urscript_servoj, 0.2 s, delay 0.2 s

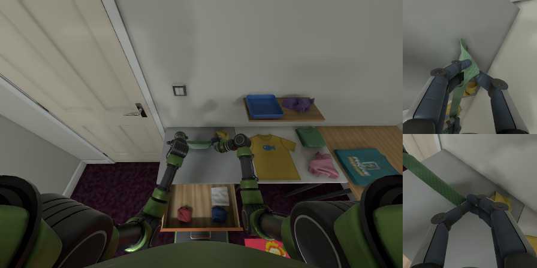R joints -1 2 99 50 -91 31, 577 -77 998, 66 39 -64, 64 -74 21, 0, tips 0 -1 143, 12 3 146, -12 4 146. L joints -18 -3 107 -31 -47 -139, 575 115 996, 41 -3 -91, 90 19 39, 0, tips 0 2 145, 12 -5 147, -12 -5 147. Torso joints 762. Base. Head 0 55. Camera 105 0 1758, 57 0 -82, 0 -100 0
servoj([-0.0113, 0.0304, 1.7274, 0.8804, -1.5871, 0.5497]) # right
rq_move(255) # right
set_thumb([0.000, -0.001, 0.143]) # right
set_index([0.012, 0.003, 0.146]) # right
set_middle([-0.012, 0.004, 0.146]) # right
servoj([-0.3221, -0.0593, 1.8697, -0.5446, -0.8202, -2.4265]) # left
rq_move(255) # left
set_thumb([0.000, 0.002, 0.145]) # left
set_index([0.012, -0.005, 0.147]) # left
set_middle([-0.012, -0.005, 0.147]) # left
set_torso([0.762])
set_base([0.000, 0.000, 0.0000])
set_head([-0.0015, 0.9593])

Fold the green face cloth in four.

servoj([-0.0201, -0.1261, 1.7877, 0.8349, -1.5456, 0.4235]) # right
set_thumb([0.000, 0.025, 0.125]) # right
set_index([0.012, -0.019, 0.133]) # right
set_middle([-0.012, -0.018, 0.133]) # right
servoj([-0.3873, -0.2309, 1.9030, -0.7057, -0.7188, -2.2231]) # left
set_thumb([0.000, -0.028, 0.124]) # left
set_index([0.012, 0.021, 0.132]) # left
set_middle([-0.012, 0.020, 0.133]) # left
